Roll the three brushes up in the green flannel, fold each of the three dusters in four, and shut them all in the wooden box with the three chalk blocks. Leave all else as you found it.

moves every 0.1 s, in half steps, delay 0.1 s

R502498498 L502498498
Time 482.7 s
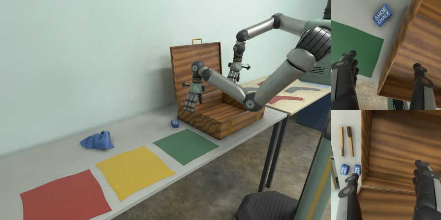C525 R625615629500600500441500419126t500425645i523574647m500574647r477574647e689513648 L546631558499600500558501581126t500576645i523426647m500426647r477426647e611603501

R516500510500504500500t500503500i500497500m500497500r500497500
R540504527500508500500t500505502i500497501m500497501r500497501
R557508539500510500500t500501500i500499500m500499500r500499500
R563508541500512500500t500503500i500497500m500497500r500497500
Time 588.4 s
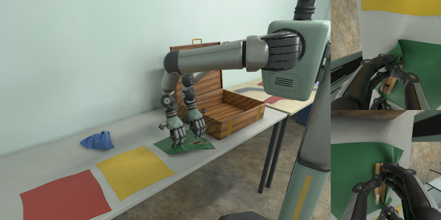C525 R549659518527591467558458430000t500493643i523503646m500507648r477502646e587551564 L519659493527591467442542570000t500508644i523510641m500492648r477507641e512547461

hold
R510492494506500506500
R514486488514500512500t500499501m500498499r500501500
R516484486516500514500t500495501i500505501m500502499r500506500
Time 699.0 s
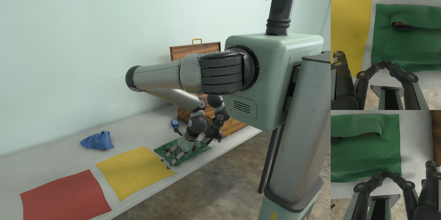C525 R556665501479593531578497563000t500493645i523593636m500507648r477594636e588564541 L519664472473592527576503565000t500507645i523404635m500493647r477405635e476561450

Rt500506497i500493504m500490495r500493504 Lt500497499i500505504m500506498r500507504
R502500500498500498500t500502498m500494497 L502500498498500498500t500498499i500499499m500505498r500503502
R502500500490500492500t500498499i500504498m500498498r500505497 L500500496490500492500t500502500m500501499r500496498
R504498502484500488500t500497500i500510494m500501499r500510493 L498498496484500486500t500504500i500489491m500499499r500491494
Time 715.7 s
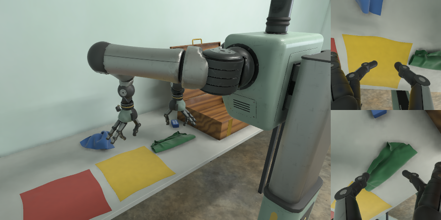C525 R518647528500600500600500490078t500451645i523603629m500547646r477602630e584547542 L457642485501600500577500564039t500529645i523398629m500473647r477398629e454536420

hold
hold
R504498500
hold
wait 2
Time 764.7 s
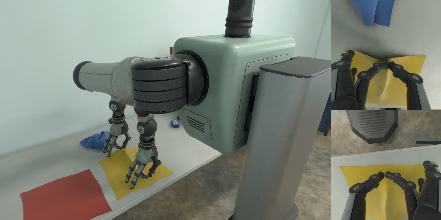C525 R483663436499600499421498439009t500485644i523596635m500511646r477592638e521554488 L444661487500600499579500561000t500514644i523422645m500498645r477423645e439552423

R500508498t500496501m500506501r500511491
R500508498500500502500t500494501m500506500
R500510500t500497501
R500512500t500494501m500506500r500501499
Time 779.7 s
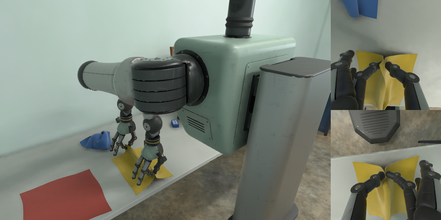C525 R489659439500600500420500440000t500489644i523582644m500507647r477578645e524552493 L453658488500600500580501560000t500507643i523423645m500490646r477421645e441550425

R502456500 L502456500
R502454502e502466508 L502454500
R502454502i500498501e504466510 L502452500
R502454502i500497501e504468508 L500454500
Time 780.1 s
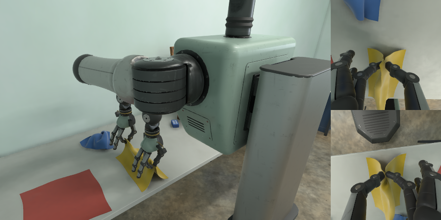C525 R489651440500600500420500440000t500489644i523581644m500507647r477578645e525547494 L453650489500600500580500560000t500507643i523423645m500490646r477422645e439545424

R502454502e504470506 L502454500
R502452500e500452504 L502452502
R502456502e500442502 L502454500
R502456502e502454500 L502454500e504466502
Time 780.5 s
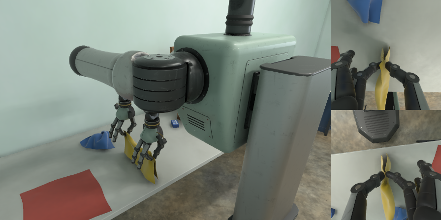C525 R488640440500600500420500440000t500489644i523577645m500507647r477578645e525538495 L453640489500600500580500560000t500507643i523423645m500490646r477422645e438539423

R502456502e506468504 L500454502e508458504
R502474500 L502474498
hold
hold
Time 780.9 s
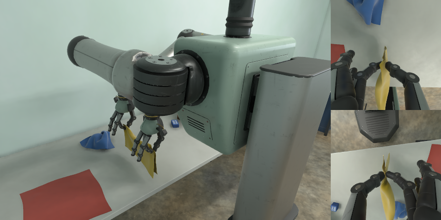C525 R489632441500600500420500440000t500489644i523577645m500507647r477578645e526531495 L453632489500600500580500560000t500507643i523423645m500490646r477422645e438532423

hold
hold
hold
hold
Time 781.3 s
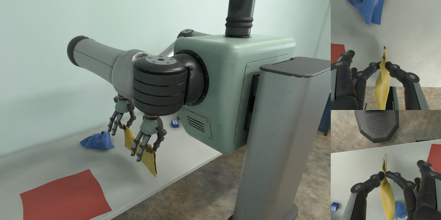C525 R488633441500600500420500440000t500489644i523577645m500507647r477578645e526531495 L453632489500600500580500560000t500507643i523423645m500490646r477422645e438532423

hold
hold
hold
hold
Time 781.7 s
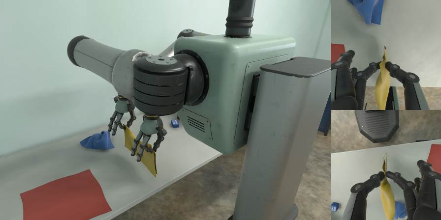C525 R488633441500600500420500440000t500489644i523577645m500507647r477578645e526531495 L453632489500600500580500560000t500507643i523423645m500490646r477422645e438532423

hold
hold
hold
hold
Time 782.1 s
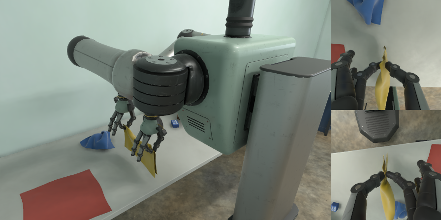C525 R488633441500600500420500440000t500489644i523577645m500507647r477578645e526531495 L453632489500600500580500560000t500507643i523423645m500490646r477422645e438532423

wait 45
R502498498
R500498496 L500498498 B500499500
R498498494 L498498494 B500497500
R496498492 L494498490 B501495500
R494498490 L494498490 B501493500
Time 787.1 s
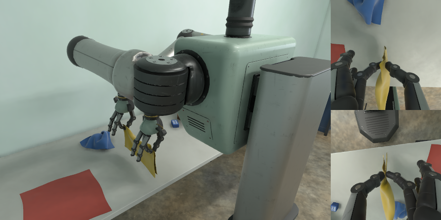C525 R488633440500600500420500440000t500489644i523577645m500507647r477578645e526531495 L452632489500600500580500560000t500507643i523423645m500490646r477422645e438532423

R492498488 L492498488 B501492500
R490500486 L490498486 B501490500
R488498482 L486498482 B501489500
R486498482 L486498480 B501487500
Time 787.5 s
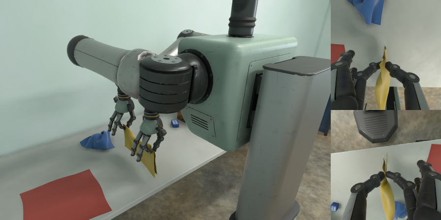C525 R488633441500600500420500440000t500489644i523577645m500507647r477578645e526531495 L452632489500600500580500560000t500507643i523423645m500490646r477422645e438532423

R484498480 L484496478 B501486499
R484500478 L484498478 B502486499
R484500478 L482498478 B502485500
R480498476 L480498478 B502484500
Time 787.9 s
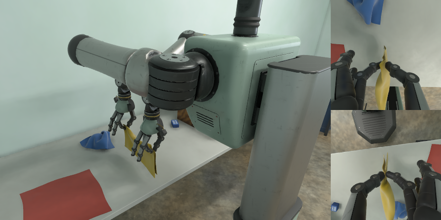C525 R488633441500600500420500440000t500489644i523577645m500507647r477578645e527532495 L453632489500600500580500560000t500507643i523423645m500490646r477422645e439531423

R480498476 L480498476 B502484500
R482498476 L482498476 B502484499
R482498476 L480498476 B501484500
R482498476 L480498476 B501484500
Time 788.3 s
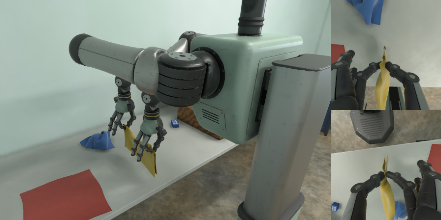C525 R488633441501600500420500441000t500489644i523577645m500507647r477578645e528533495 L453632489500600500580500560000t500507643i523423645m500490646r477422645e440531424

R482498476 L482498476 B502484500
R482498478e486494474 L484498478 B502485499
R482500480e488494478 L484498480 B502486500
R486500482 L484498480 B501487500
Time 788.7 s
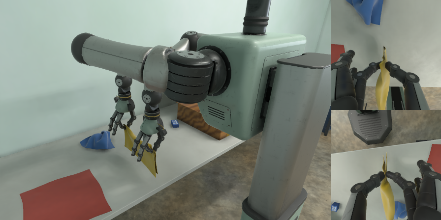C525 R489632441500600500420500441000t500489644i523577645m500507647r477578645e529533494 L453632490500600500580500559000t500507643i523423645m500490646r477422645e441530424

R488498484 L486498482 B501488500
R488496484 L488496484 B501489499
R492498486 L492498486 B501491500
R494500490 L494500490 B501493500
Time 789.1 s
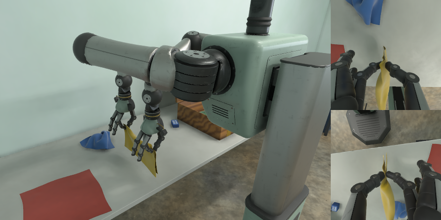C525 R489633441500600500420500441000t500489644i523577645m500507647r477578645e531533494 L453632490500600500580500559000t500507643i523423645m500490646r477422645e443530424

R494498490 L494498492 B501494500
R496498494 L496498494 B501496500
R500498496 L500498496 B500498500
hold
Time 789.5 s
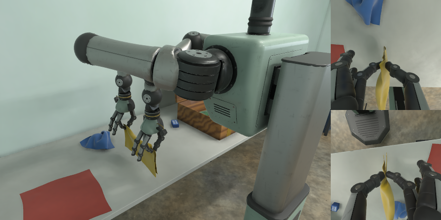C525 R489633441500600500420500441000t500489644i523577645m500507647r477578645e531533493 L453632490500600500580500560000t500507643i523423645m500490646r477422645e444530424

hold
hold
hold
hold
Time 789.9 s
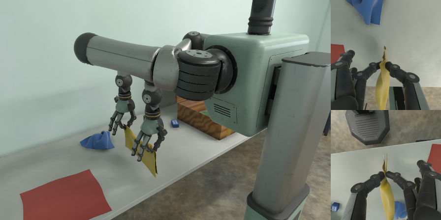C525 R489633441500600500420500441000t500489644i523577645m500507647r477578645e531533493 L453632490500600500580500559000t500507643i523423645m500490646r477422645e444530424

hold
hold
hold
hold
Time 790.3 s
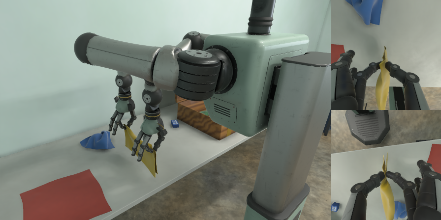C525 R489633441500600500420500441000t500489644i523577645m500507647r477578645e531533493 L453632490500600500580500559000t500507643i523423645m500490646r477422645e444530424

hold
hold
hold
hold
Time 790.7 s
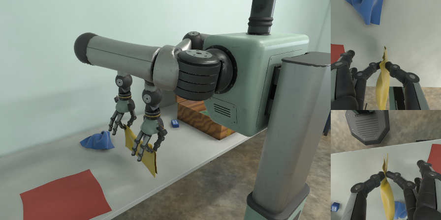C525 R489633441500600500420500441000t500489644i523577645m500507647r477578645e531533493 L453632490500600500580500559000t500507643i523423645m500490646r477422645e444530424

hold
hold
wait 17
R508516504498500502500 L508516504498500502500
R514534508496500506500 L514534508496500504500
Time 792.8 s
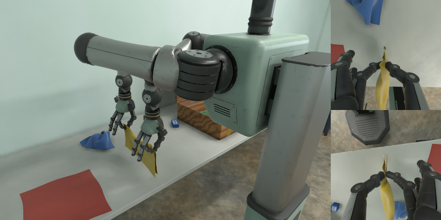C525 R489634441500600499420500441000t500489644i523577645m500507647r477578645e532534494 L453633490499600499580501559000t500507643i523423645m500490646r477422645e444531425

R518542514496500506500 L520542512496500506500
R520540516494500506500 L522538516496500506500
R522536518496500506500 L524536516496500506500
R526534518496500506500 L524536516
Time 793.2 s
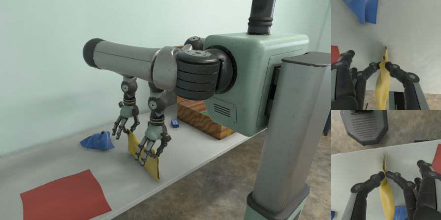C525 R493643445496600496420494441000t500489644i523577645m500507647r477578645e535540501 L457642493495600496580506559000t500507643i523423645m500490646r477422645e449536433

R528532518496500504500 L526532518498500504500
R528532520496500504500 L528532520498500506500
R528530522496500504500 L530530522498500506500
R528530522496500504500e524514534 L530530522496500504500
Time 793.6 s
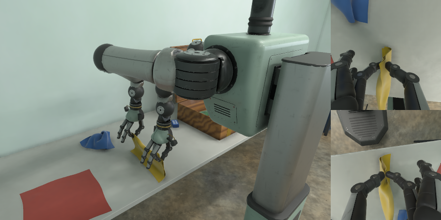C525 R498650449492599493420490441000t500489644i523577645m500507647r477578645e540545508 L463650497492600494580510559000t500507643i523423645m500490646r477422645e454541440

R530530524496500506500 L530528522496500504500
R530528524496500506500 L532528522496500506500
R532526524496500506500 L532524524496500506500
R532524524496500506500 L532524524496500506500
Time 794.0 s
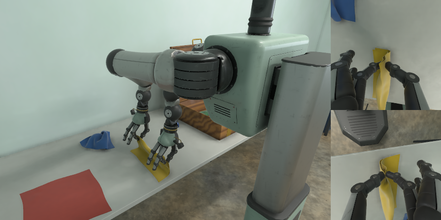C525 R504657454488599491421485441000t500489644i523577645m500507647r477578645e546548515 L469656503489599490580515559000t500507643i523423645m500490646r477422645e463546449

R534524526496500506500 L534522526496500506500
R532522526494500506500 L534522524496500506500
R532520524494500506500e541508535 L532520524496500506500
R530518524496500506500e538508531 L532520522496500506500
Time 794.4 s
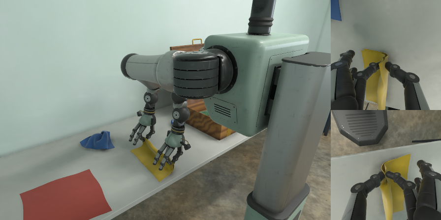C525 R510661459485598487421480442000t500489644i523577645m500507647r477578645e552551521 L475661507485598487579519558000t500507643i523423645m500490646r477422645e472550455

R528516524496500504500e538508529 L530514522498500506500
R530514522 L530512520498500504500
R528510522498500502500 L528510520498500504500
R526510520498500504500 L526510520498500504500
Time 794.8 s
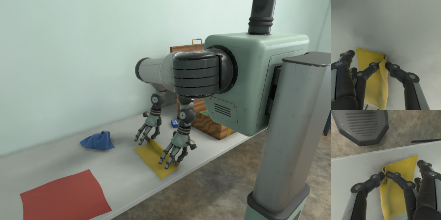C525 R517665464482597485422476442000t500489644i523577645m500507647r477578645e562553529 L482665513482597485578524558000t500507643i523423645m500490646r477422645e487556462

R526510520498500504500 L526508520498500502500
R524508518 L526506518498500502500
R514504510498500502500 L516502508
hold
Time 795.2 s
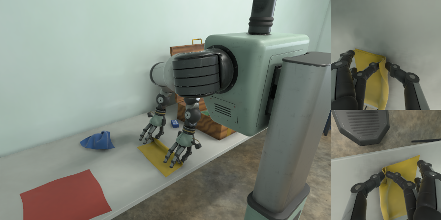C525 R522667468480596483423474443000t500489644i523577645m500507647r477578645e569554533 L487666518480597483578526558000t500507643i523423645m500490646r477422645e500561465

R500498498
hold
hold
hold
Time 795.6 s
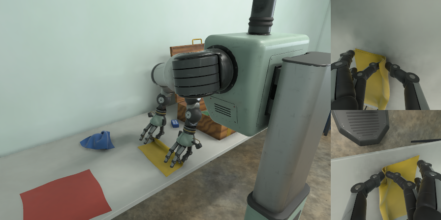C525 R522667468480596483423473443000t500489644i523577645m500507647r477578645e569554533 L486666517480597483578526558000t500507643i523423645m500490646r477422645e499561465

hold
L500498494
R500500498
hold
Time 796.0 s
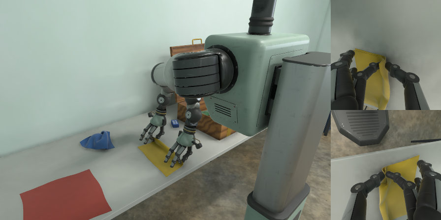C525 R522667469480596483423473443000t500489644i523577645m500507647r477578645e569554533 L486666517480597483578526558000t500507643i523423645m500490646r477422645e499561465

hold
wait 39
R502498498502500498500
R502498500t500520490i500504498m500468480r500504498 L502496496t500484491i500496498m500530482r500496498
R502498500t500509496i500513493m500485492r500514492 L504496498502500498500t500496497i500485492m500515493r500487493
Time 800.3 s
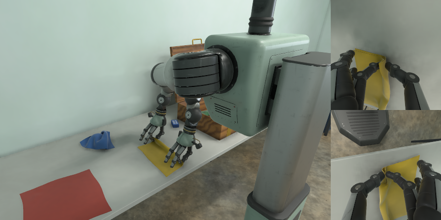C525 R522667469480597484422474442000t500489644i523578645m500507647r477578645e569554533 L486666517480597483578526558000t500507643i523423645m500490646r477422645e499561465

R504498502502500498500t500501500i500522487m500499498 L504496498t500504501i500483491m500502499r500483490
R506496502t500495501i500517489m500507500r500518489 L504496500t500510502i500482489m500494501r500480486
R506494502502500498500t500498501i500513490m500504499r500515489 L508494500502500498500t500508502i500487490m500496501r500486489
R510494504504500494500t500494501m500507500 L510492502504500494500t500510502m500493501
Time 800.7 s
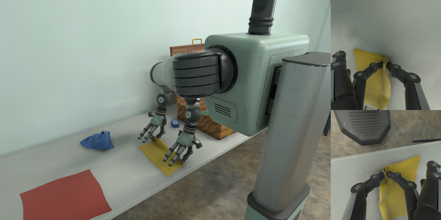C525 R523667469481597485422476442005t500488644i523598634m500510646r477595635e569553533 L487666518481597484578525558006t500512644i523404635m500488646r477404634e498560465

R510492506506500492500t500498500i500506495m500503500 L510490504506500492500t500504501m500498500
R512488508508500490500t500495500m500505500r500503498 L512488506508500490500t500505500i500497498m500496500
R514486510510500490500t500498500i500503498m500501500r500502498 L512484508510500490500t500501500m500499500
R514484508510500490500t500495500i500502498m500504500r500504496 L512482508508500490500t500504500i500496496m500496500r500499500
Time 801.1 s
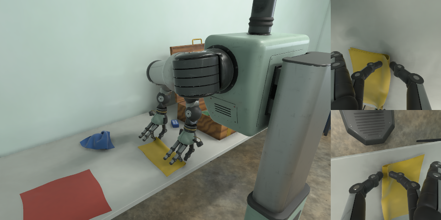C525 R525665471486598488421482442012t500485645i523600631m500515646r477599632e567551532 L490665520486598488579518559016t500518645i523401633m500484647r477398629e494558464

R512480508508500490500t500498500m500502500e478474488 L514478508508500490500t500501500m500499500
R510474508508500490500t500495500m500505500r500502498 L512472506508500490500t500504500m500496500
R508468506510500490500t500498500i500501499m500501500 L506468502510500490500t500501500m500499500
R504462500510500490500t500495500m500504500 L504462500510500490500t500504500m500496500
